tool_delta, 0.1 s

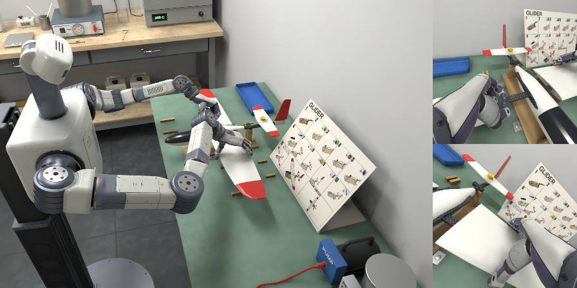R 62 907 1086, 8 100 1, 95 -8 30, 96, tips 16 -22 118, 21 112 119, 4 107 125, -13 108 121, -29 104 102. L -23 913 1314, 16 77 -62, -97 0 -25, 0, tips 17 -40 106, 20 -51 108, 7 -45 62, -10 -43 56, -22 -42 51. Base. Camera 1000, 0 62 78, 100 1 0

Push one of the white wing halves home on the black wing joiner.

R514500499500500500500t498506501i500497501m501491501r500495502l500500500 L500500500t502491495i501509494m500501501r500500500l500500500 B500500500
